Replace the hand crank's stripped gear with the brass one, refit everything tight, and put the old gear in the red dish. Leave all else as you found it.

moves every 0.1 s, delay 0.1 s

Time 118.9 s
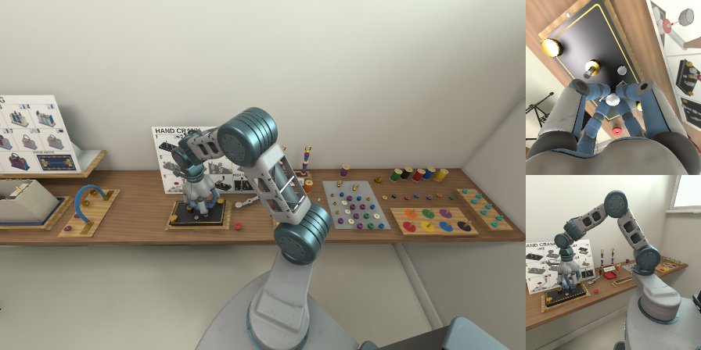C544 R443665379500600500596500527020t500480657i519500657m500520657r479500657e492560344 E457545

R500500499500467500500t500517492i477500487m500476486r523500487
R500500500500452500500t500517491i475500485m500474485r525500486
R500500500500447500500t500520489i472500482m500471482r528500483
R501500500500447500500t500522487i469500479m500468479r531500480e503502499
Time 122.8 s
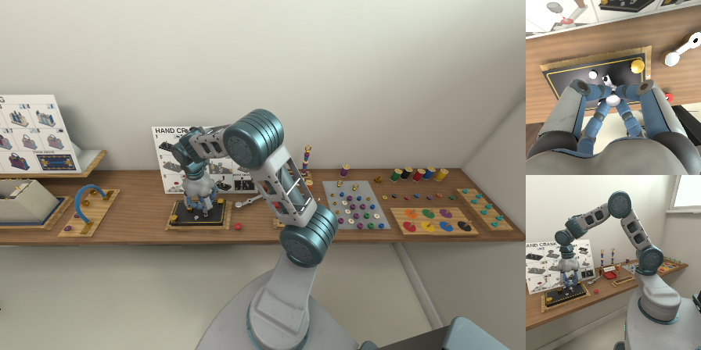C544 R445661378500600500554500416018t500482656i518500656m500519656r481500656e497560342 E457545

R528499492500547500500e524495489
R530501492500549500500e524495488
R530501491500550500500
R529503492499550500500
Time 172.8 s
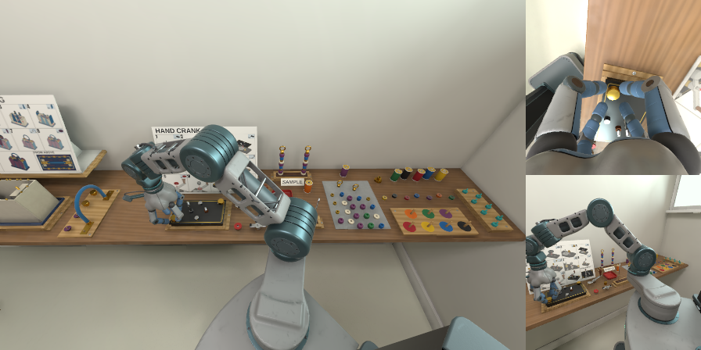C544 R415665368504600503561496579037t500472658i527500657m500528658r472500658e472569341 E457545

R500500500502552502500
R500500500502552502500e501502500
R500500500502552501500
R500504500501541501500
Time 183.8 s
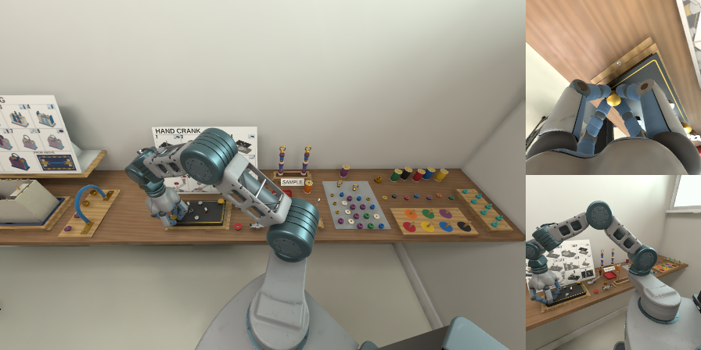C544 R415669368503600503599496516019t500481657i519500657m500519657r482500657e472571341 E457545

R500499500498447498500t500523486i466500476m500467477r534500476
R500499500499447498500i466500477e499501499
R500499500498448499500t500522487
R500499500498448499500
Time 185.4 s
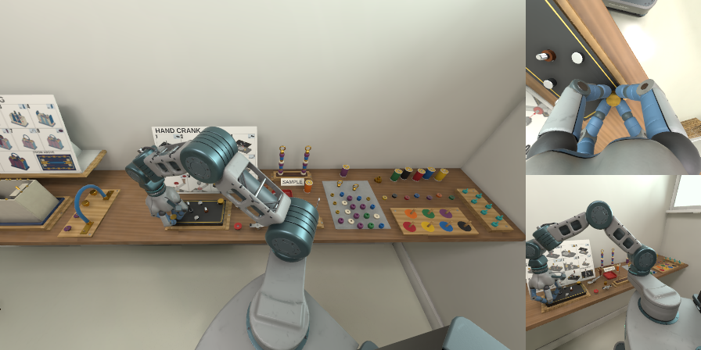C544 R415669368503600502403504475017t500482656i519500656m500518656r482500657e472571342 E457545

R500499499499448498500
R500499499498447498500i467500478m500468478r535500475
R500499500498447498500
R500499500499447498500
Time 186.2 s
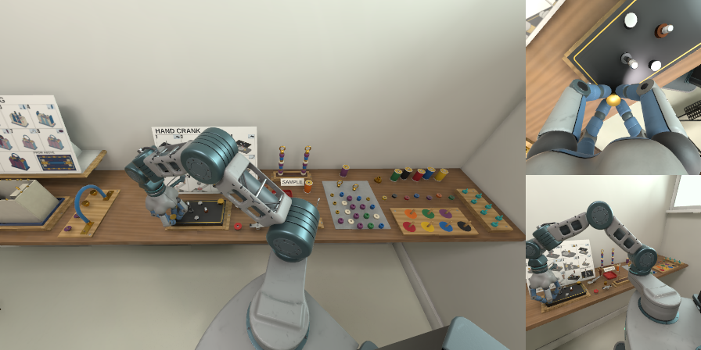C544 R414669368503600502524501403017t500482656i519500656m500518656r482500657e472571342 E457545

R500499500499447499500
R501499500499459499500
R500500500499480499500
hold
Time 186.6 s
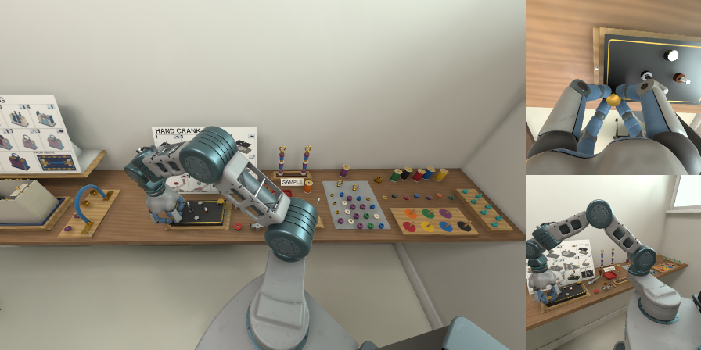C544 R414668368504600503578499438017t500482656i519500656m500518656r482500657e471570341 E457545

Rt500520489i470499481m500470481r532499478
Rt500515493i476499487m500477487r526499484
R501494500r526499484
R501484500i476499486e509497497
R506476501500504501500i475499486r526499484
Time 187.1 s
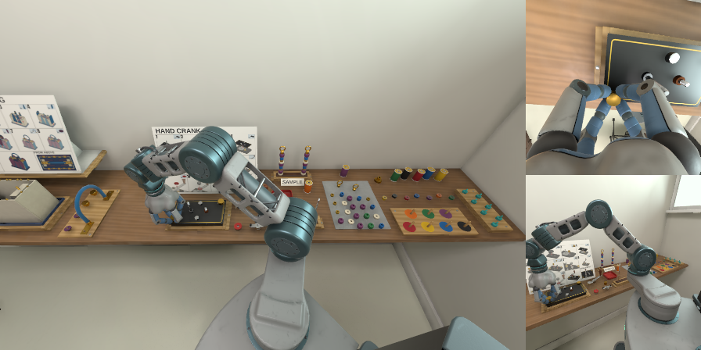C544 R415668368504600502579498439018t500481657i519500657m500519657r482500657e471570341 E457545

R512472502500508501500
R523473503500515500500
R535476504500523500500t500517491i474499484m500475485r528499482
R544480505500529501500i474499484r528499482
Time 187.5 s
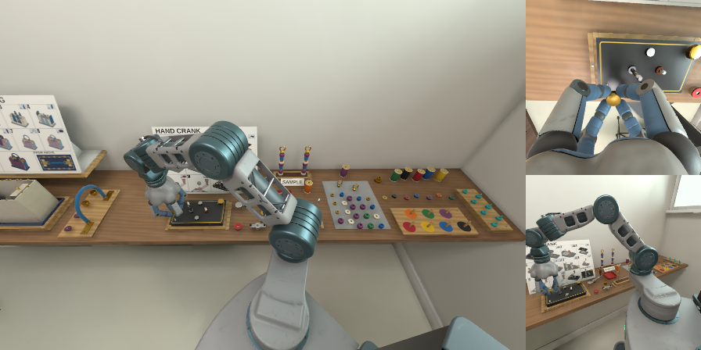C544 R420657369503600502571499429018t500481657i519500657m500519657r482500657e479565340 E457545

R549485506500532501500t500519490i471499482m500472483r531499480
R551491507500533501500t500521488i468499479m500469480r534499476
R552496507500534501500t500522487i466499477m500467478r535499474
R552500506500534501500i466499477r535499474
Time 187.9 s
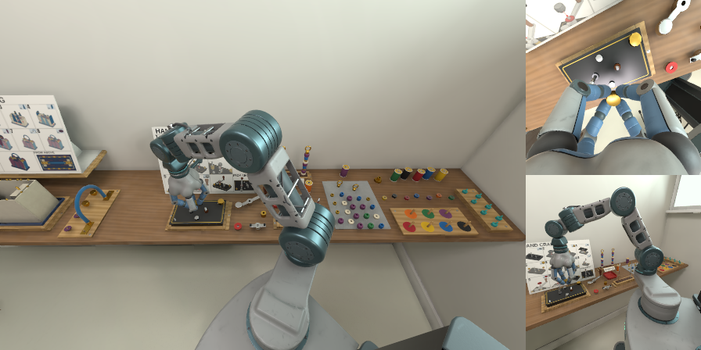C544 R437651371502600502538501407018t500482657i519500657m500519656r482500657e497558337 E457545

R551504506500534500500i466499477r535499474
R551508506499534500500
R551513507499533501500
R549519507499532501500
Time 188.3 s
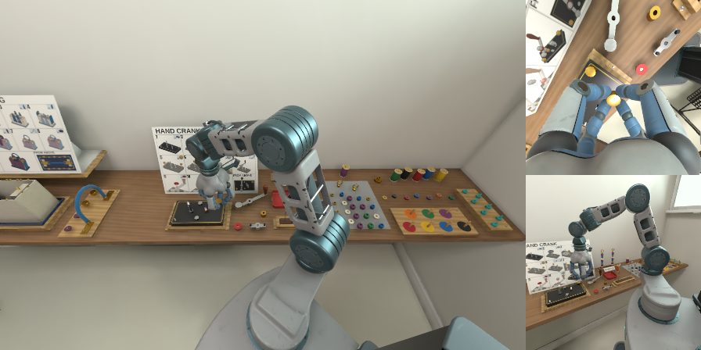C544 R462652374501600501481501402017t500482656i519500657m500519656r482500657e512554333 E457545

R545524506499530500500e520504498
R539529505500526500500
R532534504500521500500
R523535503500514500500
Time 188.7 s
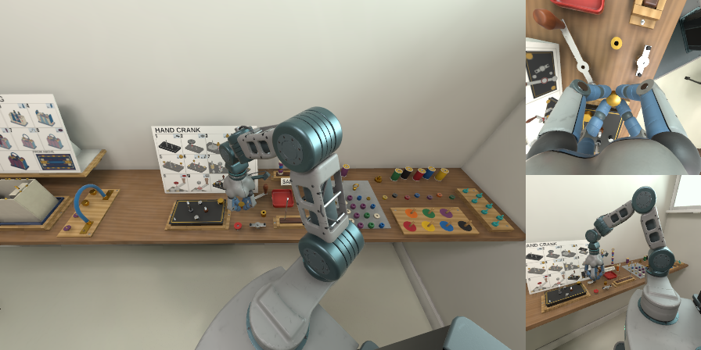C544 R480660376500600500444500417017t500482656i519500657m500519656r482500657e520554332 E457545

R513533501500508500500
R505525500
R502516500
R500509500
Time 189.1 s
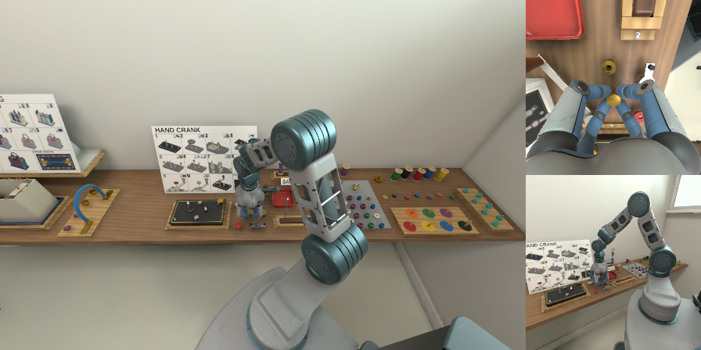C544 R488674377500600500430500429017t500482656i519500657m500519656r482500657e519557338 E457545

Rt500519489i469499480m500470481r532499477
Rt500514493i476499486m500477487r526499484
R500500500i476499486r526499484
Ri475499486r526499484
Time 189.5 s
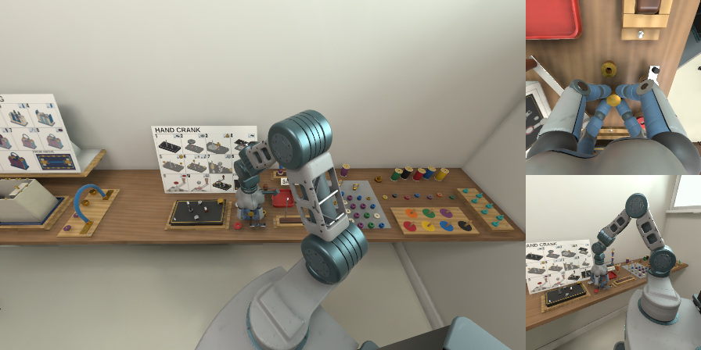C544 R488677377500600500430500429018t500482657i519500657m500519657r482500657e518558339 E457545

R500500500500501500500t500508497i487499494m500488494r514499493
Rt500501500i499500500m500499500r501500500
Rt500498500i502500500m500502500r498500500
Rt500496499i504500499m500504499r497500499
Rt500493499i507500499m500507499r493500499
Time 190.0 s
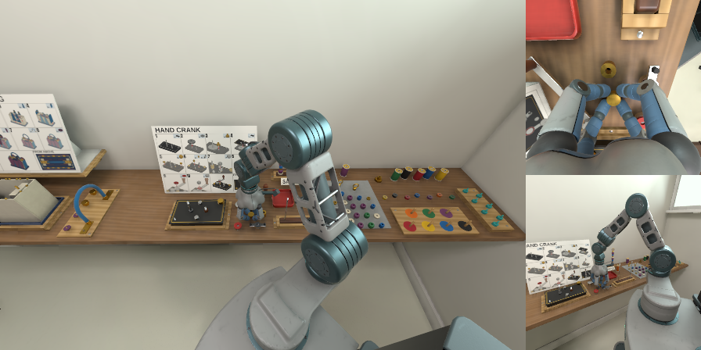C544 R488677377500600500429500429022t500480657i521500658m500521657r480500658e518558339 E457545

Rt500493500i507500500m500507500r492500500
Rt500496501i504500501m500504501r495500501
hold
hold
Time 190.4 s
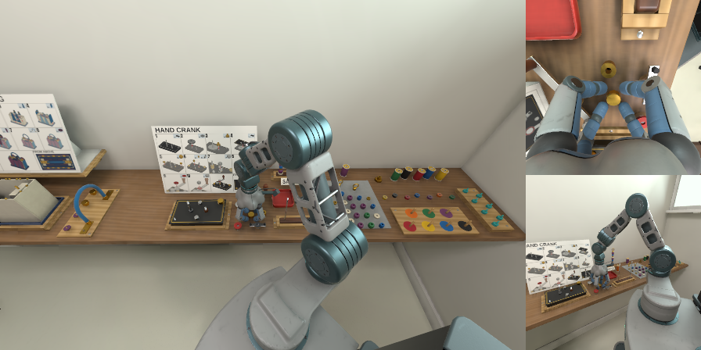C544 R488677377500600500429500429036t500472657i528500658m500528657r472500658e518558339 E457545

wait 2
R500490500
R500479500500501500500
R497472501500511500500
R494471502500523500500
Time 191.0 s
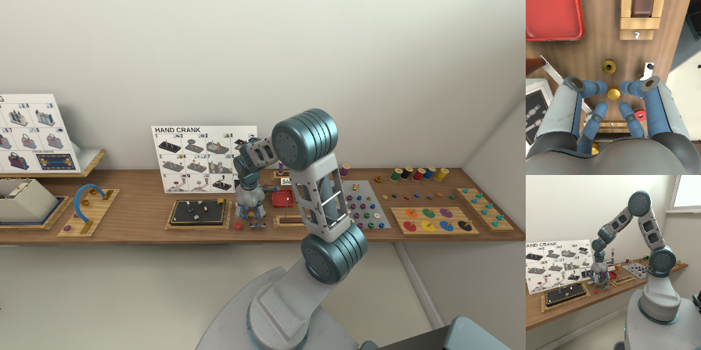C544 R488673377500600500429500430036t500472657i528500658m500528657r472500658e520557337 E457545

R490475504499536500500
R488481504499545500500e500499498
R487487505499549500500e498502501
R487491504500550500500
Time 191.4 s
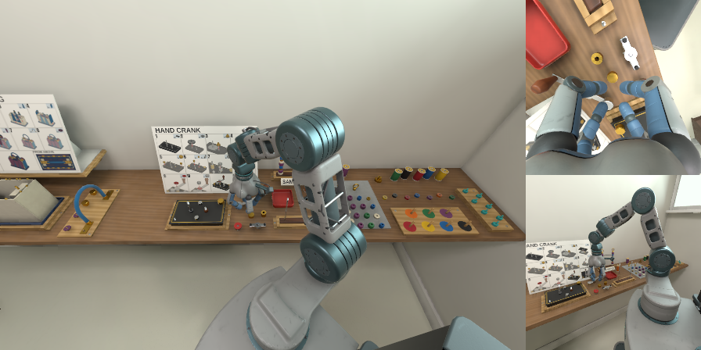C544 R484662378500600500402500480036t500472657i528500658m500528657r472500658e521554333 E457545

R487493505500551500500
R487493505500551500500
R487494505500550500500
R487495504500550500500
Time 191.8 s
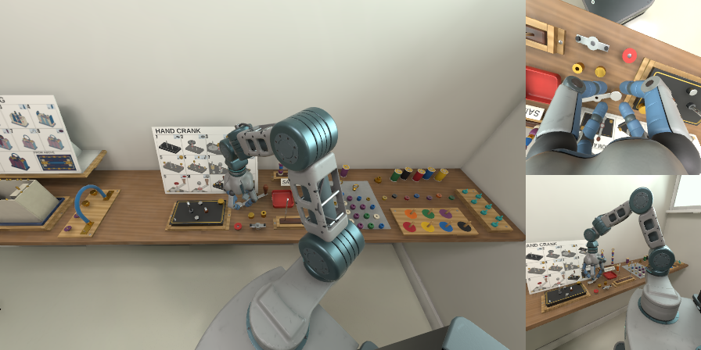C544 R478659381500600500415500553036t500472657i528500658m500528657r472500658e519555335 E457545

R487496505500550500500
R487496505500550500500e494505504
R487496504500550501500
R488496504500551501500
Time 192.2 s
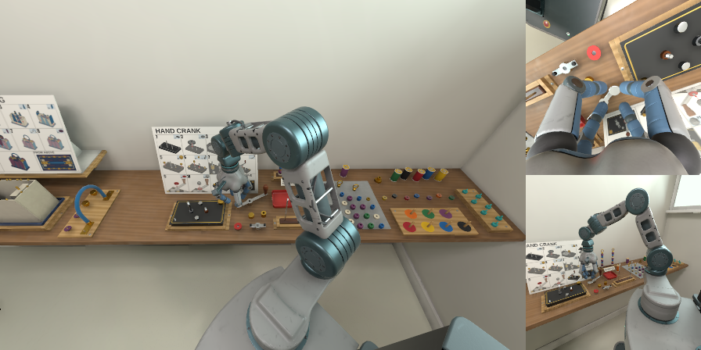C544 R473658382501600500464500593036t500472657i528500658m500528657r472500658e515556337 E457545

R487497505500551500500
R487498505500550500500
R487498504500550500500
R487498504500550501500
